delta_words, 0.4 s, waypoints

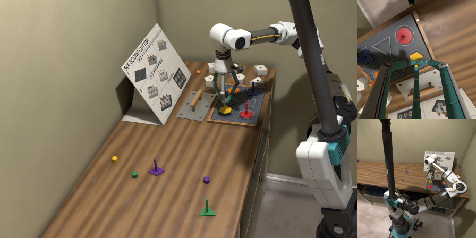R 119 1000 1470, 2 100 -3, -96 1 -29, 4, tips 0 -8 200, 6 4 200, -9 5 199. Base. Camera 1074, -4 59 81, 100 7 0

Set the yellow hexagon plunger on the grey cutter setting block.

R down 10 near 1 tipnear 1 ccw 1 tipright 1 close 4t500505498i494497498m507497498 B500500500
